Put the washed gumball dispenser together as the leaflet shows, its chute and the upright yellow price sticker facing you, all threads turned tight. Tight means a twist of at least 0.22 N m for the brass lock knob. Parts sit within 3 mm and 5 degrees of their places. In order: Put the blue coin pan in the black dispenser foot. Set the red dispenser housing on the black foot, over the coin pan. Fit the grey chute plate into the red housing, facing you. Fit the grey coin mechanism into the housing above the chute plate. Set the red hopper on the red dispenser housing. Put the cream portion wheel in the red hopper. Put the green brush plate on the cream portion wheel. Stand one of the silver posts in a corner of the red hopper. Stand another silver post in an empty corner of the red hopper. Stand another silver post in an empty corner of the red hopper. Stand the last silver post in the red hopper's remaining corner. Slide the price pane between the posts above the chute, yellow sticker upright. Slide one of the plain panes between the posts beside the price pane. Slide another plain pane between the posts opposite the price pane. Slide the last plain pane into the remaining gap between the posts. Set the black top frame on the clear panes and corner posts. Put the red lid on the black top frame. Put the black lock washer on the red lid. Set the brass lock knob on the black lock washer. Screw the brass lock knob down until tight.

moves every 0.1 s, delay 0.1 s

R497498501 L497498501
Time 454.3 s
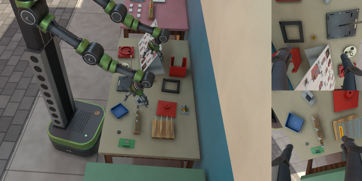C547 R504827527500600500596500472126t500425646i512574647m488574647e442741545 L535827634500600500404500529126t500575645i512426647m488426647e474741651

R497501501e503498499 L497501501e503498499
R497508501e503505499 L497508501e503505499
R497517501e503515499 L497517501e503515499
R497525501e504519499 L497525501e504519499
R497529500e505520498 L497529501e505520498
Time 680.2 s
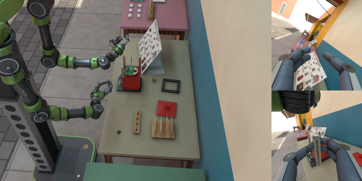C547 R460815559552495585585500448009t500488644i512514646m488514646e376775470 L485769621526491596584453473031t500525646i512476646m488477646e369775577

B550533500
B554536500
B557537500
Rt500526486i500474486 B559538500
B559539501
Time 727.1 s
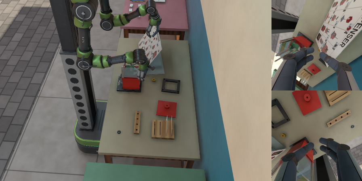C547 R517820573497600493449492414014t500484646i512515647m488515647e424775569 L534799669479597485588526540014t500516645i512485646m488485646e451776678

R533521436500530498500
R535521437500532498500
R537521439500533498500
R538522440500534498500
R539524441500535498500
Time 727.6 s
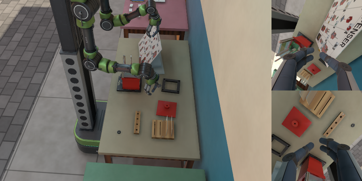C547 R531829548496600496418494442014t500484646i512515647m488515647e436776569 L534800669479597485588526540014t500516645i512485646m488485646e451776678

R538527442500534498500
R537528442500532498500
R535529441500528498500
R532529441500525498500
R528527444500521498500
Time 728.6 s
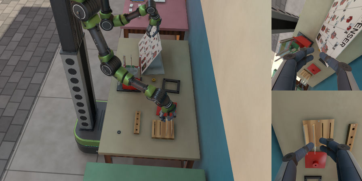C547 R554849508497600500400497504014t500484646i512515647m488515647e465770552 L534799669479597485588526540014t500516645i512485646m488485646e451776678

R503506493
R501504497
hold
hold
hold
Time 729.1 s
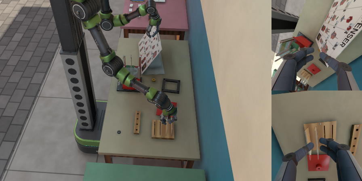C547 R555851505498600501400498508014t500484646i512515647m488515647e468769549 L534799669479597485588526540014t500516645i512485646m488485646e451776678

hold
hold
hold
R499498501
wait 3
R499504501500500501500
R499509501
R500516501
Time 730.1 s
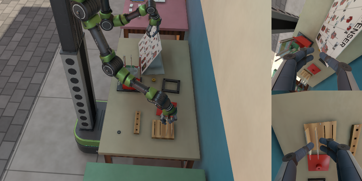C547 R555851505498600501400498508014t500484646i512515647m488515647e468769549 L534799669479597485588526540014t500516645i512485646m488485646e451776678

R500520501
R499518501
R499513501
R499506500499500500500
hold
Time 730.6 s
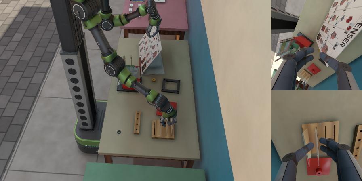C547 R555858505497600501400497508014t500484646i512515647m488515647e471767548 L534799669479597485588526540014t500516645i512485646m488485646e451776678

hold
R499499501
hold
hold
Rt500505500i500495500m500495500
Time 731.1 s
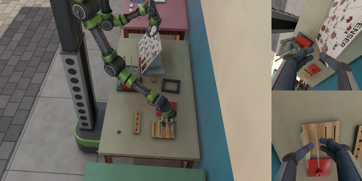C547 R555859505497600500400497508014t500484646i512515647m488515647e472767548 L534799669479597485588526540014t500516645i512485646m488485646e451776678

hold
Rt500505500i500495500m500495500
Rt500505500i500494500m500495500
Rt500505500i500495500m500495500
Rt500505500i500494500m500495500
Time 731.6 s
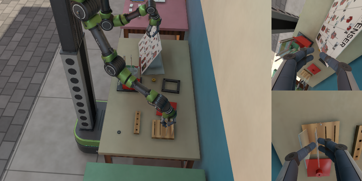C547 R555859505497600500400497508003t500490646i512510647m488510647e472767548 L534799669479597485588526540014t500516645i512485646m488485646e451776678

Rt500506497i500495498m500495498
Rt500518489i500486492m500486492
Rt500528480i500477486m500478487
Rt500530479i500476485m500476486
Rt500529481i500476486
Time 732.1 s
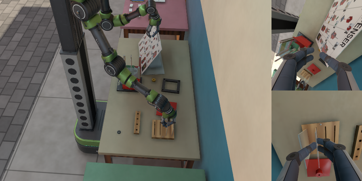C547 R555859505497600500400497508000t500493644i512507646m488507646e472767548 L534799669479597485588526540014t500516645i512485646m488485646e451776678

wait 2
R499494501
R498488501
R498478501
R497467501
R498452500
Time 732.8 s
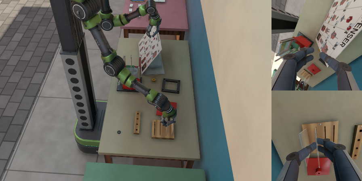C547 R555856506497600500400497508000t500493644i512507646m488507646e470768549 L534799669479597485588526540014t500516645i512485646m488485646e451776678

R499439501501499501500
R503430501
R505427501501499502500
R509426501501499502500
R512426501501499502500
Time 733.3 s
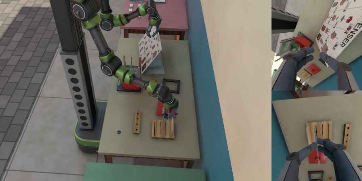C547 R556834506496600500400496507000t500494644i512507646m488507646e466770551 L533799669479597485588526540014t500516645i512485646m488485646e451776678

R517427501501499502500
R520429502501498502500
R522434502
R521442502
R518453501501499501500t500527482
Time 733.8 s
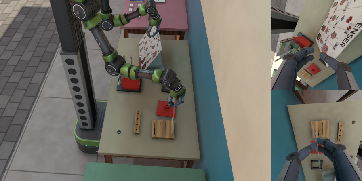C547 R562806506494600501400494505000t500494644i512507646m488507646e474766548 L534799669479597485588526540014t500516645i512485646m488485646e451776678

R513463502
R509473501
R505481501
R503488501
hold
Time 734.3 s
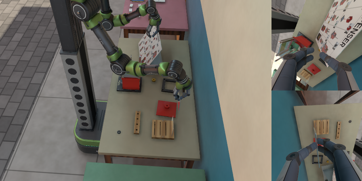C547 R568792506493600502400493504000t500494644i512507646m488507646e482761545 L534799669479597485588526540014t500516645i512485646m488485646e451776678

hold
R499498501
hold
hold
B499502500
B495506500
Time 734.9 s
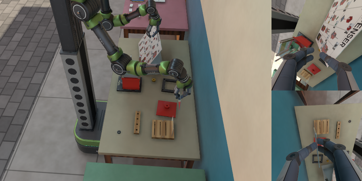C547 R569790506493600502400493504000t500494644i512507646m488507646e482761544 L534799669479597485588526540014t500516645i512485646m488485646e451776678

B490513500
B485520500
B480528500
B475534500
B471540500
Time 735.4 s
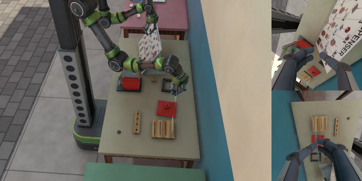C547 R562790516493600502400493504000t500494644i512507646m488507646e477761553 L527799679479597485588526540014t500516645i512485646m488485646e445776687

B467544500
R499499500 B464549500
B461552500
B460555500
Rt500527484i500475486m500475486 B458556500
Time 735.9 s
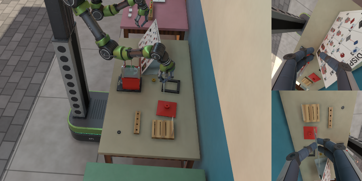C547 R546790543493600502400493504000t500494644i512507646m488507646e461761579 L511799706479597485588526540014t500516645i512485646m488485646e430776712

B457558500
B457558500
B458557500
B459555500
B461552500
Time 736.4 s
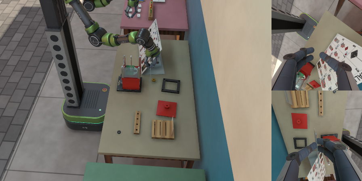C547 R526790576493600502400493504000t500493644i512507646m488507646e442761611 L491799739479597485588526540014t500516645i512485646m488485646e410776745

B464549500
B468545501
B471540500
B475534500
B479527500
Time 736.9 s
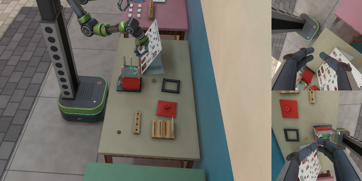C547 R510790602493600502400493504000t500493644i512507646m488507646e426761638 L475800765479596484588526540014t500516645i512485646m488485646e394776771

B485521500
B490514500
B495507500
hold
hold
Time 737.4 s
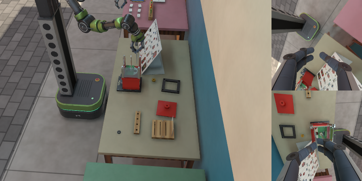C547 R505790611493600502400493504000t500493644i512507646m488507646e419761648 L470800774479596484588526540014t500516645i512485646m488485646e388776782

hold
hold
hold
hold
hold
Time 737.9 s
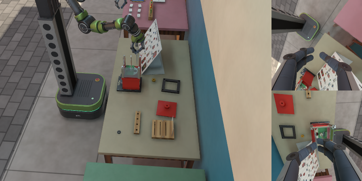C547 R505790610493600502400493504000t500493644i512507646m488507646e419761648 L470799773479597485588526540014t500516645i512485646m488485646e387776782

hold
hold
R504502504500501501500
R508505508499502501500
R511508511499503502500
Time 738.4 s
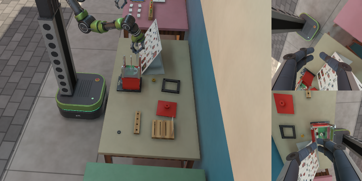C547 R506790611493600502400493504000t500493644i512507646m488507646e419761648 L470799773479597485588526540014t500516645i512485646m488485646e388776782

R512510512498503503500
R510509510499503502500
R506508506499502502500
R503505503
R500503502
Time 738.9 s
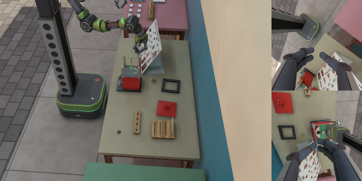C547 R510794614490599501401490508000t500493644i512507646m488507646e422759650 L470800773479597485588526540014t500516645i512485646m488485646e388776782

hold
hold
R499499501
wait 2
R499500500500501500500
R499501500
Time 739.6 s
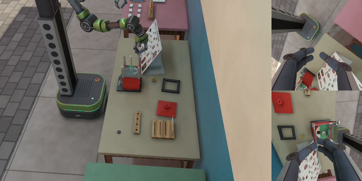C547 R510795614489599501401489508000t500493644i512507646m488507646e422759650 L470799773479597485588526540014t500516645i512485646m488485646e388776782

R499503500
R499504501
R499505501t500526484i500475485m500475485
R499505501
R499505501
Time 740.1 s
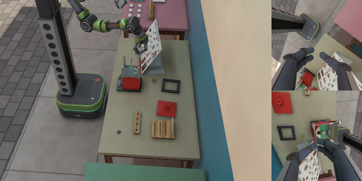C547 R510797614489599501401489509000t500493644i512507646m488507646e422760650 L470799773479597485588526540014t500516645i512485646m488485646e388776782

R499504501
R499503500
hold
hold
hold
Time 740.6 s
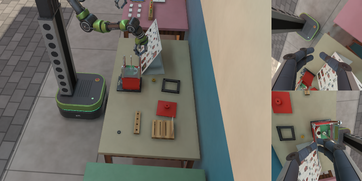C547 R510798614489599501401489509000t500493644i512507646m488507646e422760650 L470799773479597485588526540014t500516645i512485646m488485646e388776782

hold
R499497501
R499494501500499499500
R499492501
R498492500
R498497500
R498501500
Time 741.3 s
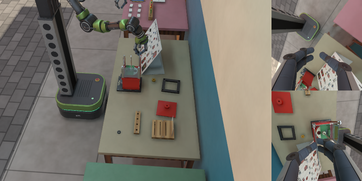C547 R510797614490599501401490508000t500493644i512507646m488507646e422760650 L470799773479597485588526540014t500516645i512485646m488485646e388776782

R499504501
R499506501
R499506501
R499506501
R499506501
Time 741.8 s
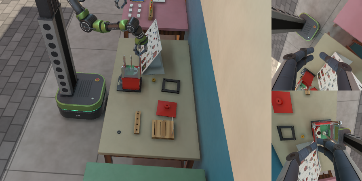C547 R510798614490599501401490508000t500493644i512507646m488507646e422760650 L470799773479597485588526540014t500516645i512485646m488485646e388776782

R499506501
R499507500
R499506500
hold
hold
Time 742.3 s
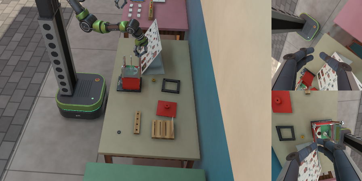C547 R510801614490599501401490508000t500493644i512507646m488507646e421760651 L470799773479597485588526540014t500516645i512485646m488485646e388776782

hold
hold
R499492501
R499486501
R499481501
R499481501
